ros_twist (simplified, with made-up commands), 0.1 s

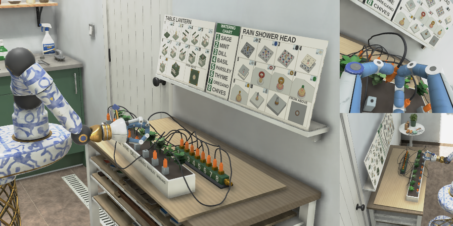R 395 -388 1053, 98 -22 -2, -22 -98 1, 6, tips 0 -14 132, 6 6 131, -4 9 130. Base. Camera -369 -1752 1623, 51 80 -31, 85 -53 0

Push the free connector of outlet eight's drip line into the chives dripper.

twist: {linear: {x: -0.015, y: 0.013, z: -0.112}, angular: {x: -0.09, y: 0.12, z: 0.30}}
gripper: {position: 0.000}
thumb: {thumb_x: 0.000, thumb_y: 0.000, thumb_z: 0.000}
index: {index_x: 0.000, index_y: 0.000, index_z: 0.000}
middle: {middle_x: 0.000, middle_y: 0.000, middle_z: 0.000}
cmd_vel: {linear: {x: 0.000, y: 0.000}, angular: {z: 0.00}}
